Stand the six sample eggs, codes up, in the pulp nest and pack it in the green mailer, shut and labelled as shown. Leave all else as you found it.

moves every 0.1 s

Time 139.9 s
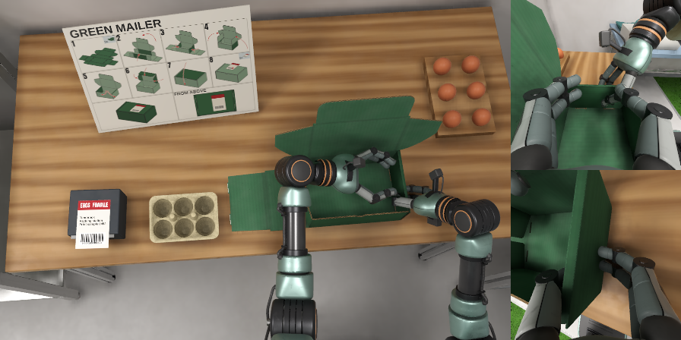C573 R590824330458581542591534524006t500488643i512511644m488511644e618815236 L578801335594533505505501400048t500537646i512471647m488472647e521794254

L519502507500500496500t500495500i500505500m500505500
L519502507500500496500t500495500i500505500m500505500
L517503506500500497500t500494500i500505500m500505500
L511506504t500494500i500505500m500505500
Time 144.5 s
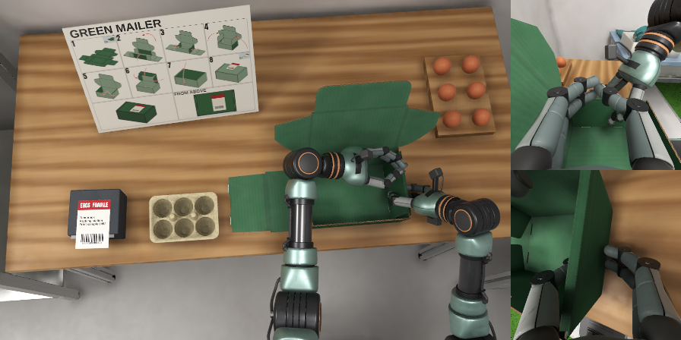C573 R590823330458580542590535525025t500477646i512519647m488521646e619815236 L582798339596528505505500400000t500506644i512497646m488495646e523791257

Ri500495500m500495500
Ri500499500m500494500
Rm500494500
Rt500502499i500498499m500499499
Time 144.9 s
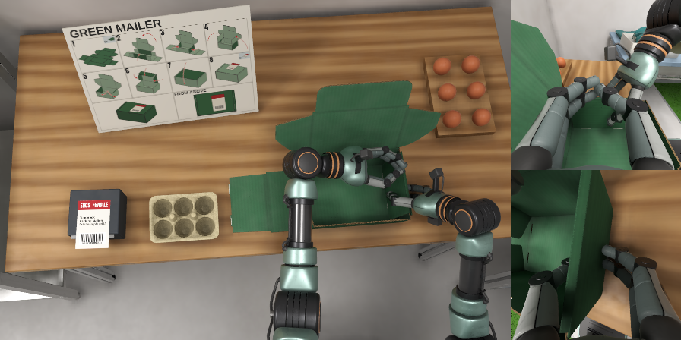C573 R590823330458580542590535524024t500475646i512517647m488516647e619815236 L583798339596528505505500400000t500506644i512497646m488495646e523791257

Rt500506498i500496498m500497498
Rt500509497i500493498m500495497
Rt500510497i500493498m500493497
Rt500507498m500494498
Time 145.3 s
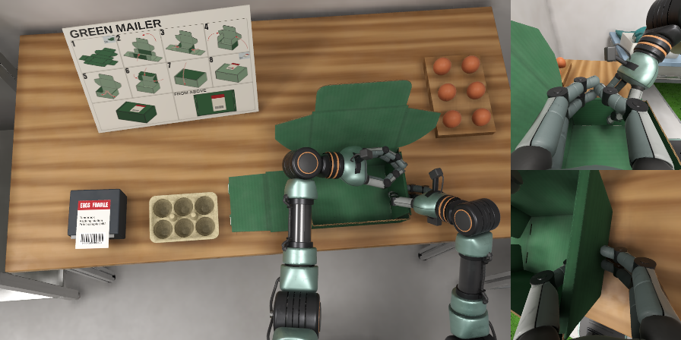C573 R590824330458580542591535524016t500480644i512514646m488514646e619815236 L583798339596528505505500400000t500506644i512497646m488495646e523790257

Ri500494499m500495499 L499499497
R501498499m500495499
Rt500505499i500494498 L499499497
hold
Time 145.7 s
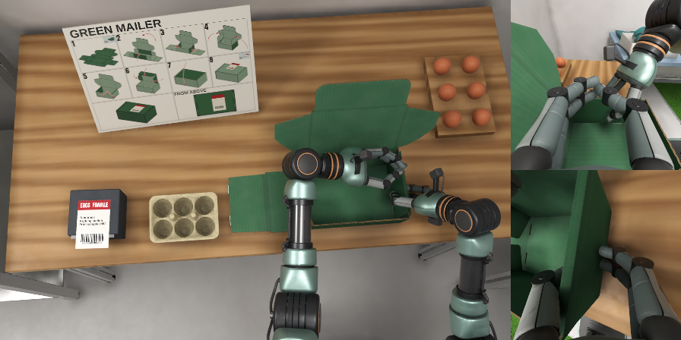C573 R590823330458580542591535524014t500481644i512512646m488512646e619815236 L582797338596528505505500400000t500506644i512497646m488495646e523791256

Rt500506499
Rm500495498
Rt500503499i500496499m500497499 L500499498
R500500500t500500499i500499500m500499500 L500499495
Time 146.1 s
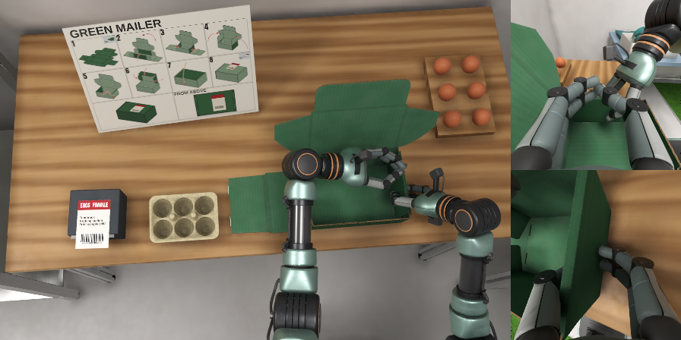C573 R590823330458581542591535524012t500482645i512512646m488512646e619815236 L582797338596528505505500400000t500506644i512497646m488495646e523791256

R500500501t500498500i500501500m500501500 L500499492
Rt500497500i500502500m500503500
Rt500497500i500504500m500504500
Rt500495500i500507500m500507500
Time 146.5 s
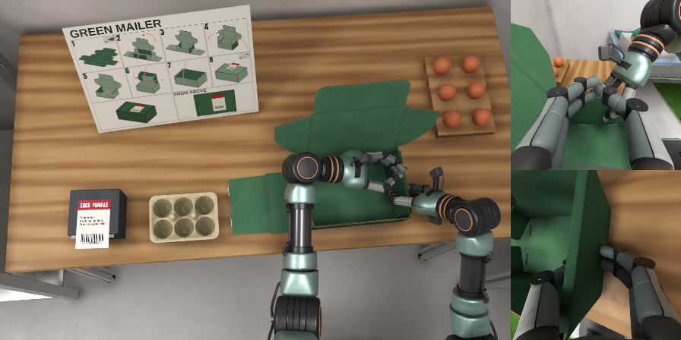C573 R590824330458580542591535524020t500478645i512515646m488515646e619815236 L582797336596528505505500400000t500506644i512497646m488495646e523793255

Rt500494500i500510500m500508500
Rt500495500
Rt500496500i500505500
hold
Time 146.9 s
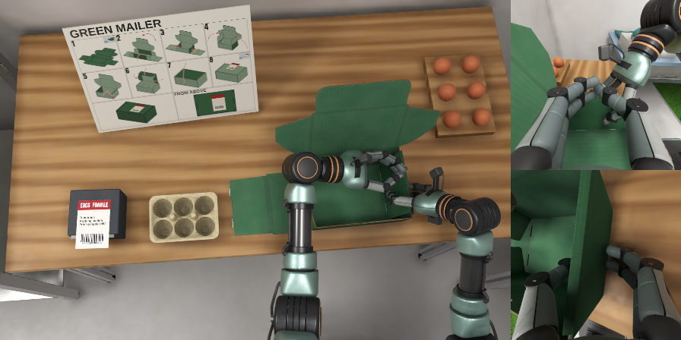C573 R590824330458580542590535524034t500471645i512523646m488522646e619815236 L582797336596528505505500400000t500506644i512497646m488495646e523793255

hold
hold
Rt500501500
hold
Rt500502501
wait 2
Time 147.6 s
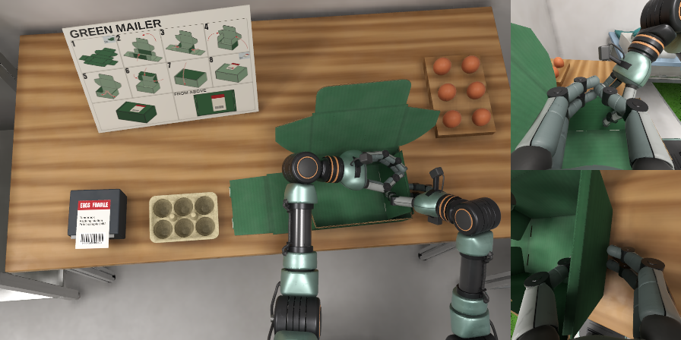C573 R590824330458580542590535524036t500470646i512524646m488523646e619815236 L582797336596528505505500400000t500506644i512497646m488495646e523793255

Rt500503500 L479498493500500503500
L458498487501499506500t500513505i500487504m500488504
L446498483501499507500t500544508i500459507m500465507
L448498483501499507500t500557504i500443504m500441503
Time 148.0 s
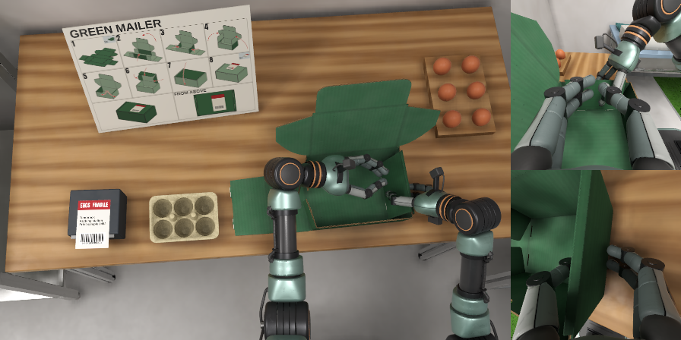C573 R590824330458580542590535524035t500472646i512524646m488523646e619815236 L569797332594534506506501400020t500520650i512484651m488483650e516797252

Rt500502499 L448498483500499507500t500553496i500446497m500452499
L450499484500499507500t500533493i500463493m500462493
Rt500501499 L450499486500500508500t500517494i500480494
L449501487500500508500
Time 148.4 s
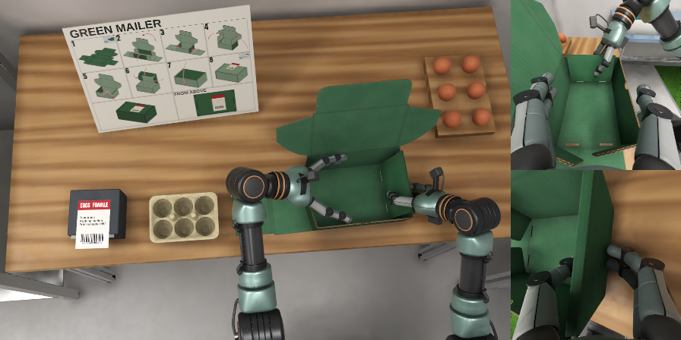C573 R590824330458580542590535524033t500473645i512524646m488523646e619815236 L547797326589544508507503400126t500573646i512429648m488430648e502800248

L448502489500500508500
L450506492500500507500t500501500
L454514496500500507500
L462526499499500508500
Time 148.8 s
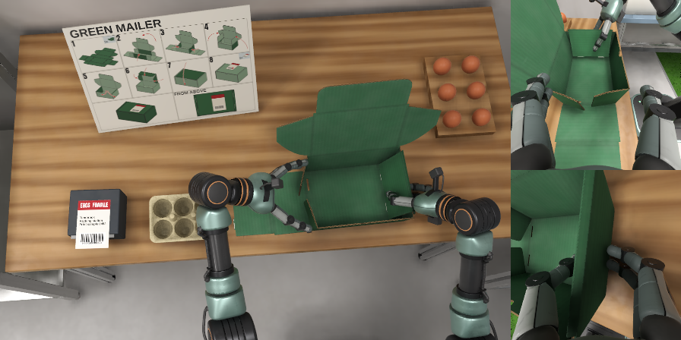C573 R590824330458580542590535524034t500473645i512524646m488523646e619815236 L526801323584553508507503400126t500576645i512426647m488426647e488799245

Rt500504499i500497499m500497499 L481537504499500508500
Rt500510497i500493498m500493498 L498545508500500508500
Rt500513497i500491498m500491498 L512549510500499508500
Rt500508498i500494499m500493499 L518544509499499508500
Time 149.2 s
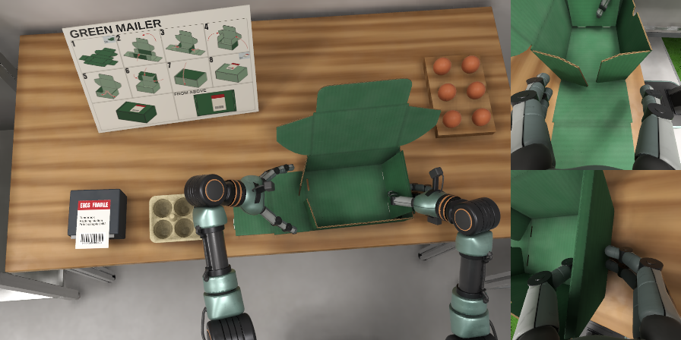C573 R590824330458581542591535524024t500479644i512520645m488520645e619815236 L522819326578562508507503400126t500575646i512426647m488426647e490800245

Rt500504500 L514527506
Rt500501500i500498500m500497500 L505509502500500502500
Rt500501500i500499500m500498500 L500500499
Rt500500501i500500501m500499500
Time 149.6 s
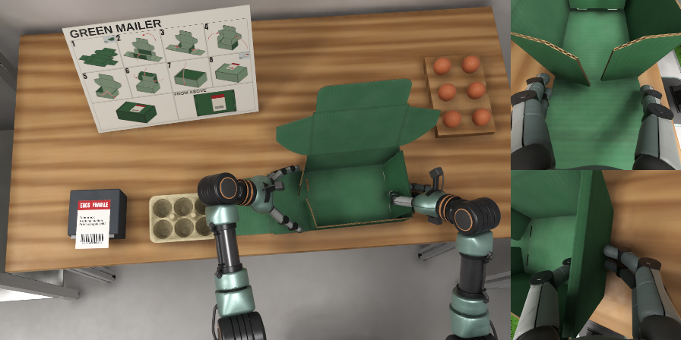C573 R590824330458580542591535524024t500478645i512519646m488520646e619815236 L525826328575566507507503400126t500575646i512426647m488426647e494800246

Rm500499500
Rt500502500i500499500m500498500 Lt500504498i500495498m500495498
Ri500498500m500497500 Lt500513492i500486493m500486493
Rt500503499 Lt500522484i500477486m500477486
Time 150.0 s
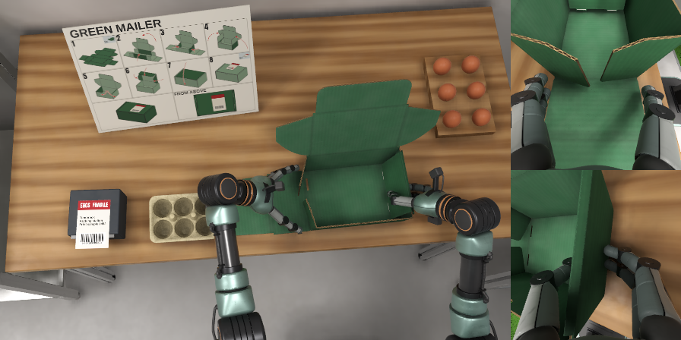C573 R590824330458580542591535524025t500477646i512520646m488520646e619815236 L525826328575566507507503400126t500580643i512421645m488421644e494801246

Ri500497499 Lt500523482i500477484m500477484
Rt500503499m500497499 Lt500515487i500484488m500484488
hold
Rt500503499i500498500m500497499
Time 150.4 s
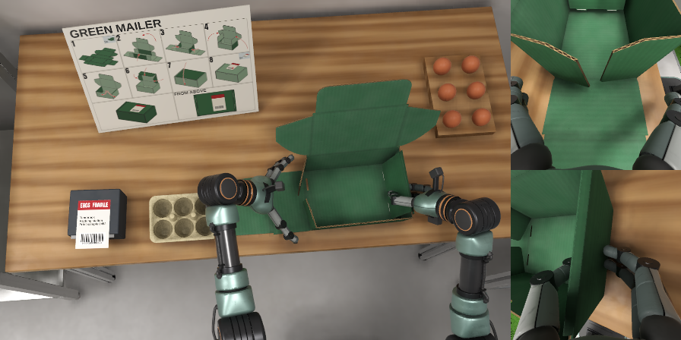C573 R590824330458580542591535524024t500478645i512519646m488519646e619815236 L525826328575566507507503400126t500601626i512399630m488399630e494801246

hold
L500499500501501500500
Rt500502500i500499500 L501501502502505500500
Rm500498500 L501504505503509500500
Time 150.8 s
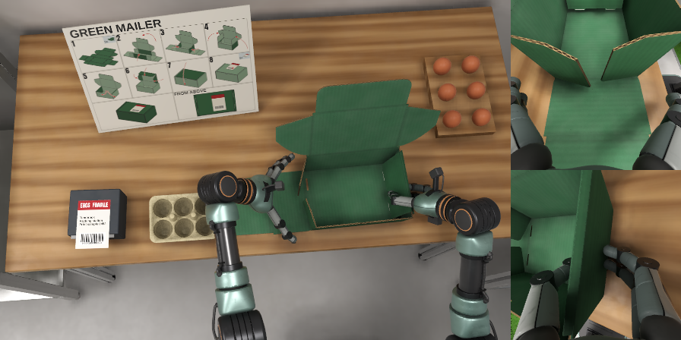C573 R590824330458580542591535524024t500478646i512519647m488519646e619815236 L525827329575565505503504400126t500602626i512398629m488399629e494800247

Rt500501500m500499500 L501505507504512500500
L503505507505511501500
Ri500500499 L512502504504508501500
L521500499
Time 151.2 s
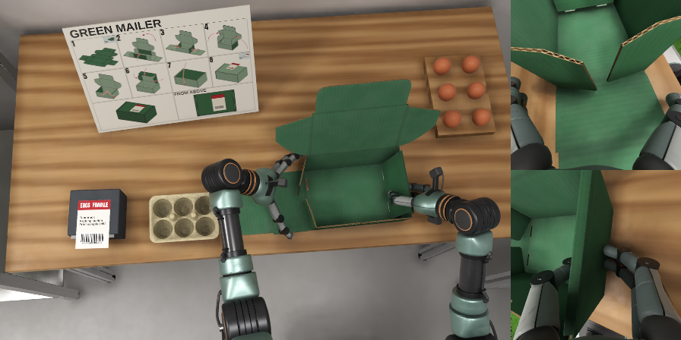C573 R590824330458580542591535524025t500477646i512519646m488520647e619815236 L528829331575566498489510401126t500602626i512398629m488399629e496794253

L518498493
Rt500501500i500500501 L509497490500499500500
Ri500500501 L506496490499495500500
L509496493498491499500
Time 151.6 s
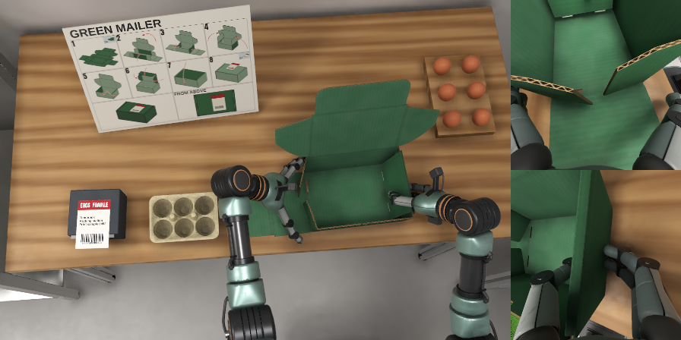C573 R590824330458580542591535524025t500477646i512520647m488520647e619815236 L533828328575566501494509401126t500602626i512398629m488399629e499798250

L510497497498490499500
L509497500499492500500t500496504m500505503
L507498501499495500500t500488510m500513508
L505499500t500488510m500513508
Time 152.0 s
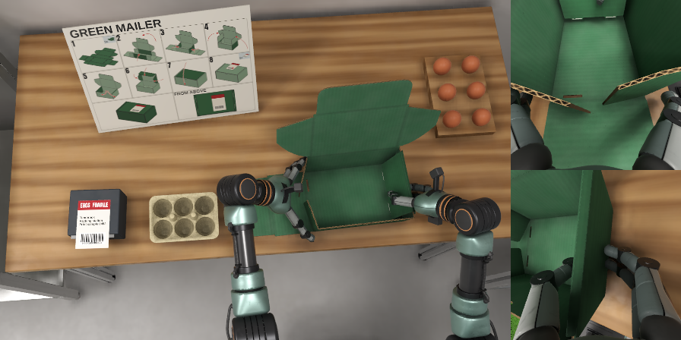C573 R590824330458580542591535524026t500477646i512520647m488520647e619815236 L536827328575566508504507400126t500598630i512398629m488404633e501802246

L504499499499499500500t500487510m500512508
L504499499t500488508m500512508
L504499499499500500500t500496503m500512508
L504498499499500500500t500498501i500503502m500502500
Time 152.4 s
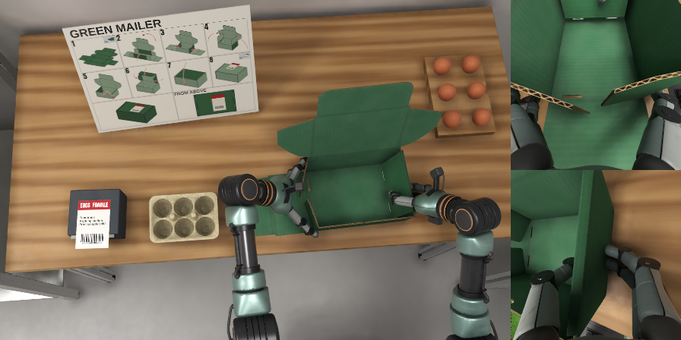C573 R590823330458581542591534524027t500477646i512521647m488522647e620815236 L536827328575565508506505400126t500588637i512398629m488414640e502803245

Lt500493503i500506505m500505502
L503499499t500486506i500509506m500509503
Lt500486507i500508506m500511505
L503499500t500487506m500511505
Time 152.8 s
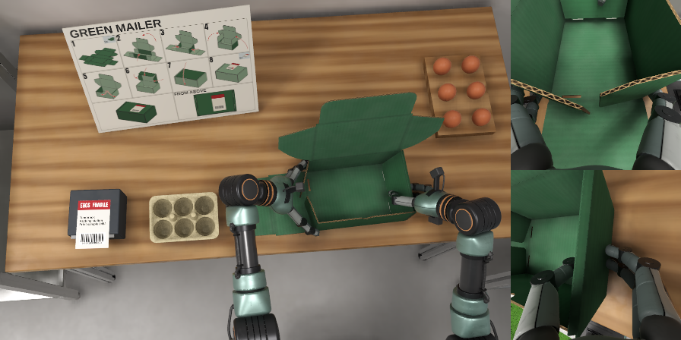C573 R590823330458581542591534524027t500477646i512521647m488522647e620815236 L537827328575565508506505400126t500584639i512404633m488415640e502803245

Lm500512505
Lt500489505m500512505
Li500502501m500513506
Li500501501
hold
Lm500513506
R498500498
R497496496498499498500
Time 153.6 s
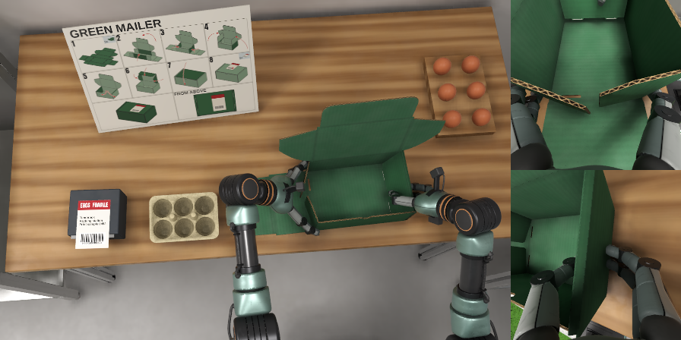C573 R590823330459581542591534524028t500477646i512522647m488523647e620815236 L537827328575566508506505400126t500584640i512404634m488416640e502802246

R495493494497498496500i500498499m500497499 Li500501500m500514506
R496495495499498497500t500500499i500499500m500498500
R499499496t500505498i500494498m500494498
R501501498t500514495i500485495m500485495 Lt500488506i500499500
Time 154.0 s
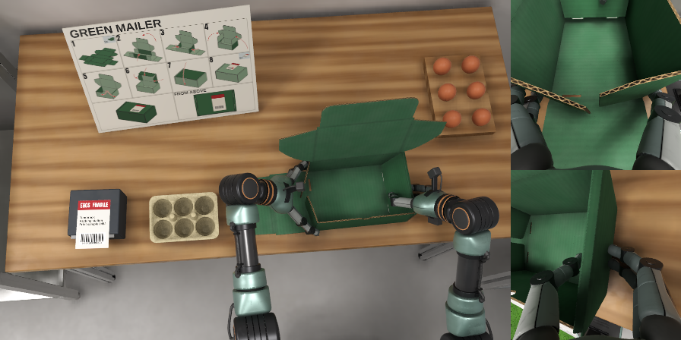C573 R590822329461583540592531525028t500479645i512524648m488525648e617814237 L537827328575565507505505400126t500584639i512405634m488416640e502802246

R502500499501500501500t500522491i500477492m500478492
R502500499t500522490i500476491m500476491 Li500507505
R500500498500499503500t500514494i500479492m500479492
R499499498499498504500i500481493m500481493
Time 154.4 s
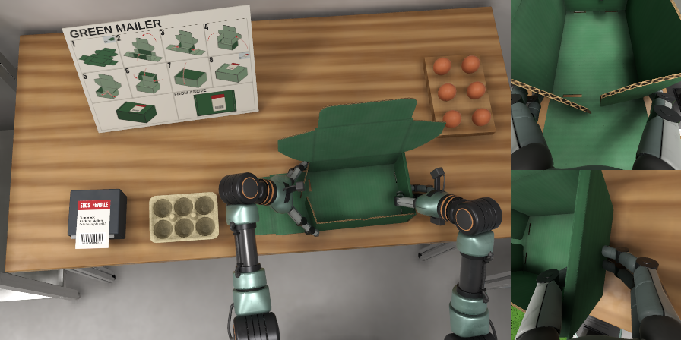C573 R591823329460582541591532526007t500491641i512515645m488516645e619814237 L537827328575566507505505400126t500585639i512407635m488417641e502802246

R499498499499497505500
Rt500512495 Lt500486506i500504502m500512505
R498499498m500483493
hold
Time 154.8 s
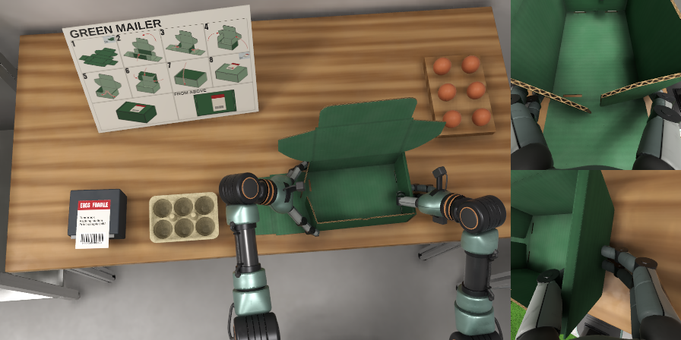C573 R592823329457581539590534527007t500491642i512515645m488515645e622814238 L537827328575566507505505400126t500585639i512408636m488418641e502802246

hold
hold
R497500498500500501500
R497503498500501499500
R497506498500501498500
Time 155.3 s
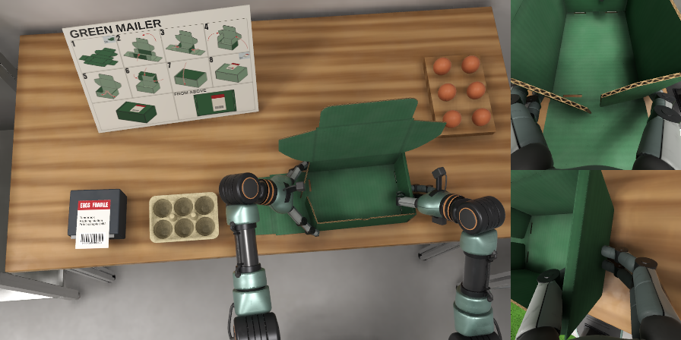C573 R592823329459582540591533526007t500491642i512515645m488515645e621814237 L537827328575566507505505400126t500585639i512408636m488417641e502802246

R497508499500501498500
R497507499
Rm500483493
hold
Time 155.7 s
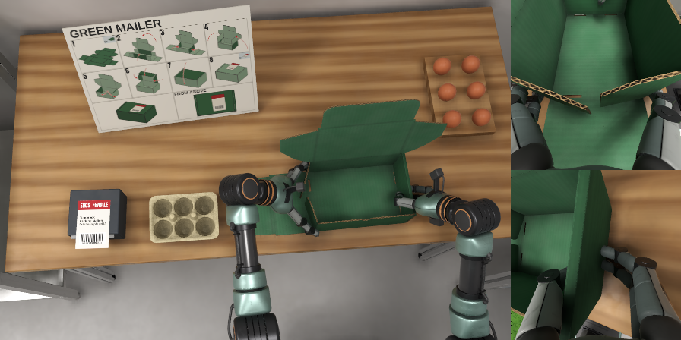C573 R592825330461582541592531525006t500491642i512514645m488514645e619815236 L537827328575566507505505400126t500585639i512408636m488417641e502802246

R497504498
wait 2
L502499500t500493503i500502501m500506502
Lt500499500i500500501m500500501
L501498500t500502499i500498499m500499499
L498496500499499500500t500503498i500497497m500497498
L492491499t500504497i500497497m500497497
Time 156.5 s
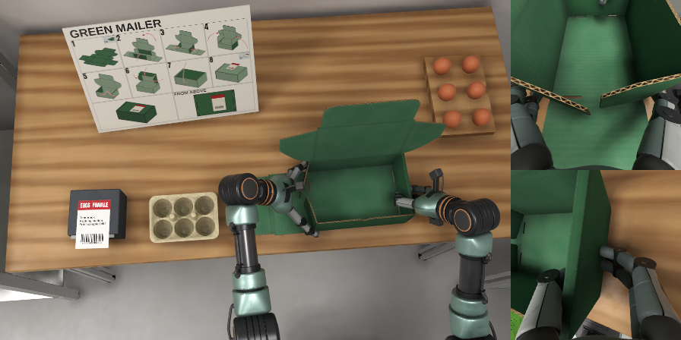C573 R591825330461582541592531525006t500490643i512513645m488513644e619815236 L536826328575566507506504400126t500588637i512406634m488415639e502802246

L485486497t500509493i500493495m500489493
Ri500485494m500486494 L477481493498498500500t500513489i500491494m500484490
L474479489496496500500i500493496
L482485491496497500500t500507494
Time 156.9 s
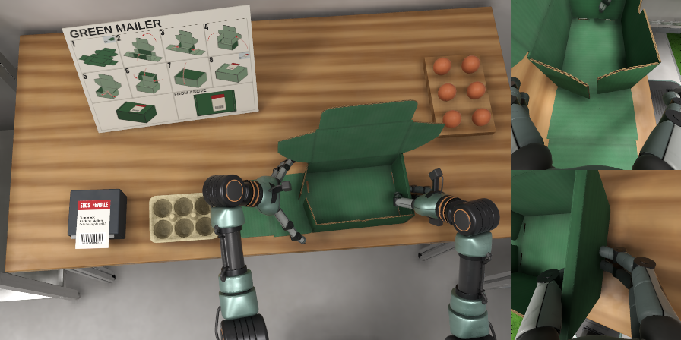C573 R591825330461582541592531525005t500490643i512512644m488513644e619815236 L528820326575566508509502400126t500599628i512398629m488401631e495802245

Lm500497498
Li500501500
hold
Rt500516493i500484494m500484494
L500499499
Lt500499501i500499500m500501501
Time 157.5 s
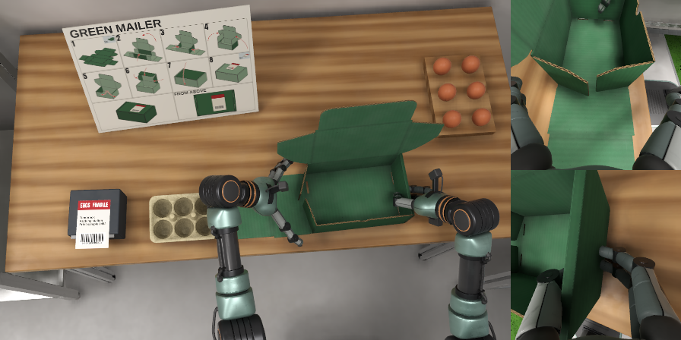C573 R591825329461582541592531525005t500489643i512512645m488512645e619815236 L527818325575566507510500400126t500602626i512400630m488398629e494801245

Lt500493507i500506505m500508506
Lt500484514i500517512m500518513
Lt500477517i500524516m500524516
Lt500480513i500521512m500521512
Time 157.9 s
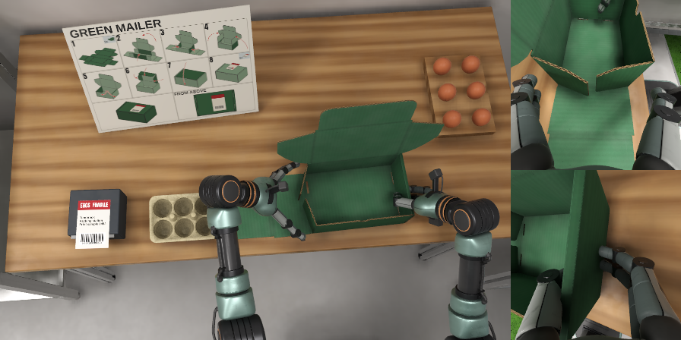C573 R591825329461582541592531525005t500489643i512511645m488512645e619815236 L527818325575566507510500400126t500584641i512416642m488416642e494801245

hold
Lt500494503
hold
hold
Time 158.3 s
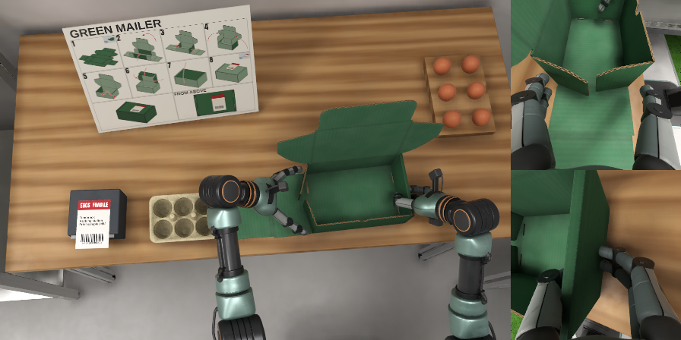C573 R591825329461582541592531525005t500489643i512511645m488512645e619815236 L527818325575566507510500400126t500575645i512425646m488425646e494801245

L500492495501500498500t500495500i500506500m500506500
L499485490502500497500
L499481488503500497500t500496500i500505500m500505500
L501481489503500497500t500496500i500505500m500505500
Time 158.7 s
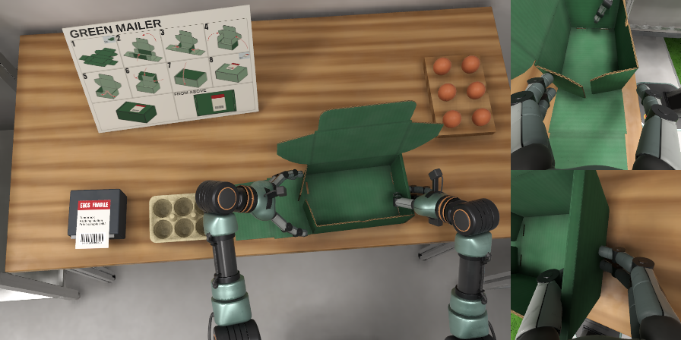C573 R591825329461582541592531525005t500489643i512511645m488512645e619815236 L527813321577563509510503401121t500570646i512432647m488432646e492803242

L504481490503500497500t500496500i500505500m500505500
L506481492502500497500i500505500m500505500
L509483493502500497500t500497500i500505500m500505500
L513484495502501497500t500497500i500505500m500505500
